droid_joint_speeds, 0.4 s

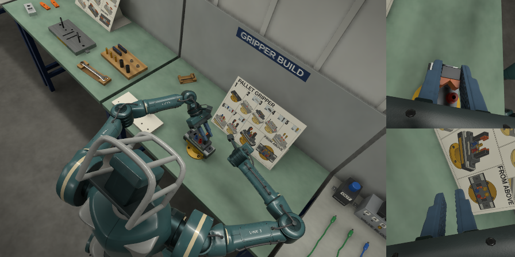R joints 94 59 -96 117 53 -68 1, 542 -244 175, 66 -2 -75, 68 -41 61, 14. L joints 85 10 -83 54 -54 74 -72, 538 -71 175, -25 -69 -68, -94 33 0, 24. Torso joints 461. Base. Camera -185 -212 1253, 55 17 -82, 44 -89 11

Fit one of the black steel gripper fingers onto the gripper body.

[0.00, 0.00, 0.00, -0.01, 0.00, 0.01, -0.01, 0.87, -0.05, -0.02, -0.01, -0.03, -0.02, -0.02, -0.05, 0.91, 0.000, 0.000, 0.000, 0.000]
